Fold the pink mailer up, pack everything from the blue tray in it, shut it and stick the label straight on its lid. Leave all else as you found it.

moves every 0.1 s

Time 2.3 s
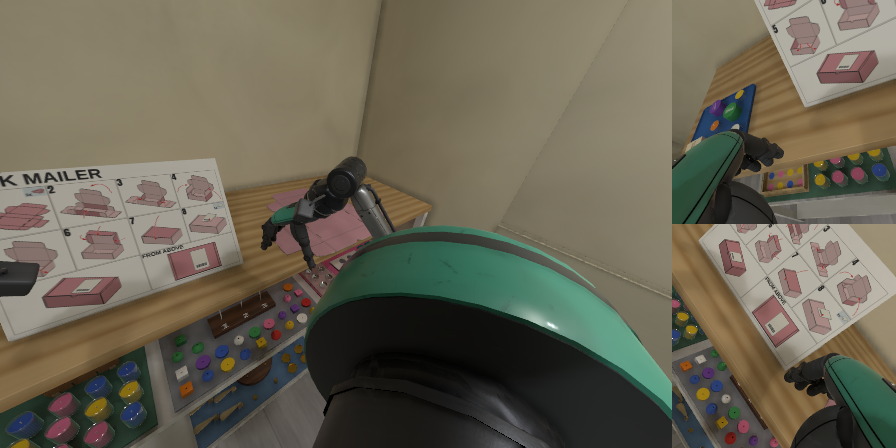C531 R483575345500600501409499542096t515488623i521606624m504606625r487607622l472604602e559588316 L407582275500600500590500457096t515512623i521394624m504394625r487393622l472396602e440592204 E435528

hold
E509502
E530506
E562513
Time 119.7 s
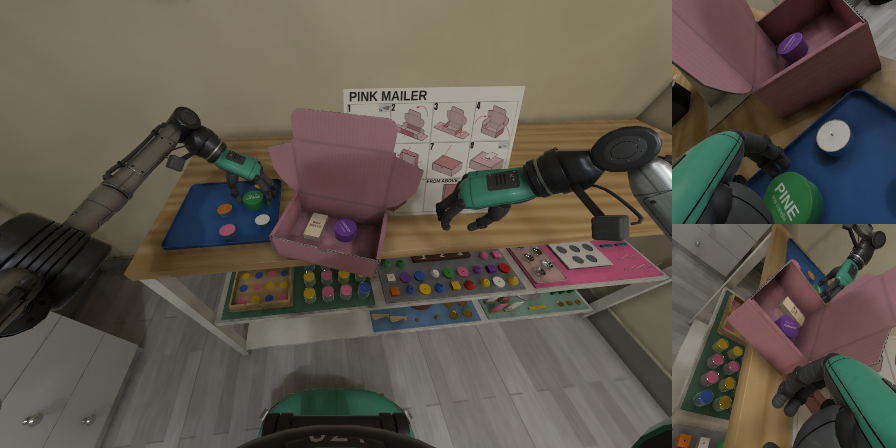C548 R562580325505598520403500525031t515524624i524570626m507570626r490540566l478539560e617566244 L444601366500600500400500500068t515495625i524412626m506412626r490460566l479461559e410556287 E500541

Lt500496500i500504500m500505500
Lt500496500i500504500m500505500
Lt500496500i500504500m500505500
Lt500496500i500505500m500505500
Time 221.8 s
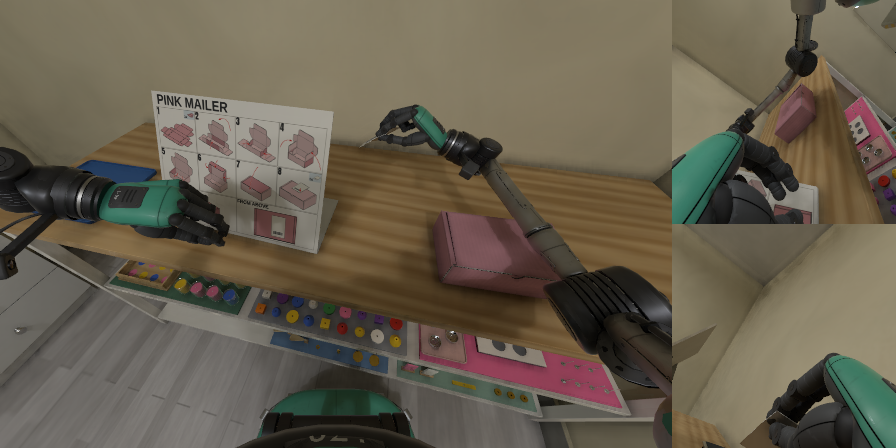C548 R529560379414541530467410528000t515542623i523552626m506552625r490543556l478542551e585571281 L448572309542589520409541506015t515468624i524439625m506438625r490460566l479461560e369527230 E500541

Rt502521490m500490494 B470457475
B471458475
B473460476
B476464479
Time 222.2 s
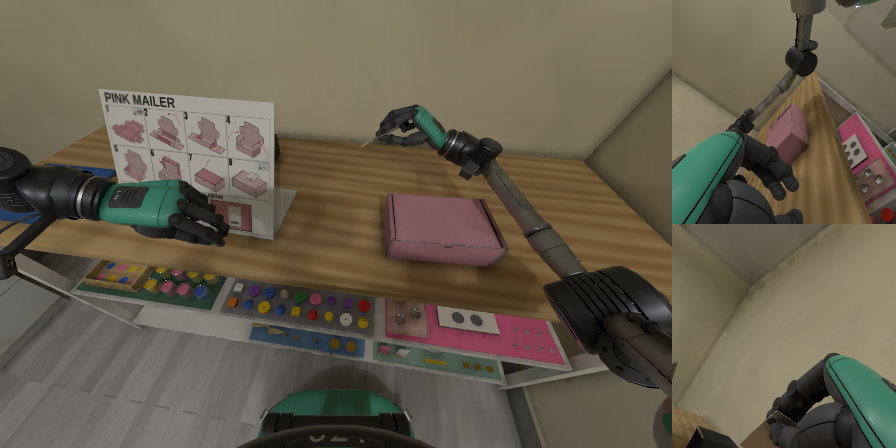C548 R529560379414540530467410528000t515542623i523552626m505552624r490543556l478542551e585571281 L447572309542589520409541506015t515468624i524439625m506438625r490460566l479461560e369527230 E500541

B479468482
B482473484
B486479487
B490486491
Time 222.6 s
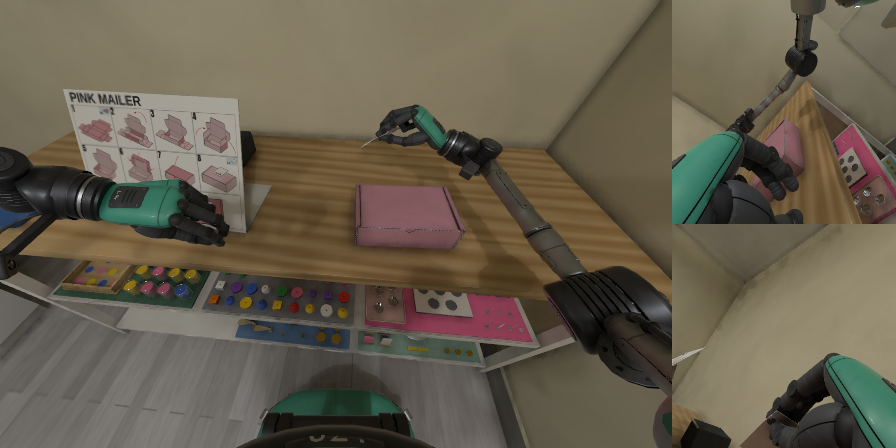C548 R529560379414540530467410527000t515542623i523552626m505552624r490543556l478542551e587571280 L447572309541589520409541506015t515468624i524439625m506438625r490460566l479461560e370527230 E500541

Rt501521491m501491495 B495492495
hold
hold
hold
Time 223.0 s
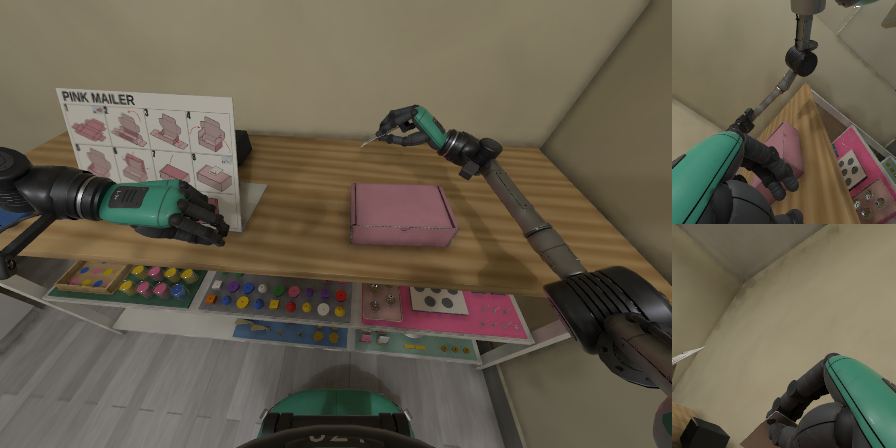C548 R529561378414541530467410528000t515542624i523552626m507552624r490543556l478542551e588571278 L448572309542589520409541506015t515468624i524439625m506438625r490460566l479461560e371527229 E500541

hold
hold
hold
hold
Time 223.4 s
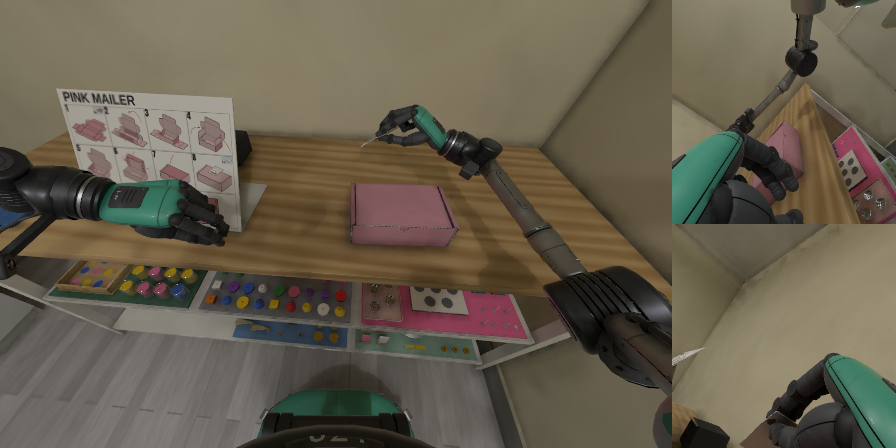C548 R529560379414541530467410528000t515542624i523552626m507552624r490543556l478542551e588571279 L447572309542589520409541506015t515468624i524439625m506438625r490460566l479461560e371527229 E500541

hold
R507502485501496500500 L514500511
R514504469503492501500 L529500522500501500500
R517505464503491501500e511513480 L535501526
